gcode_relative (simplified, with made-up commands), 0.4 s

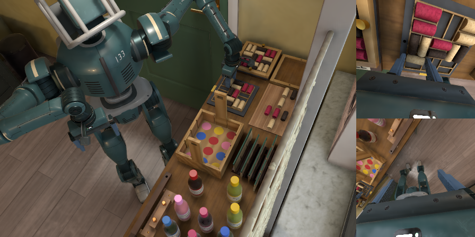R 333 -114 351, 0 0 -100, 0 -100 0, 110. L 109 502 36, 2 -6 -100, 58 -81 6, 51. Base. Camera 968 6 1221, -55 13 -82, 42 90 -13

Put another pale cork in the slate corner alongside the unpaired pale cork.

T2 G91 G1 X0.0 Y-0.4 Z6.1
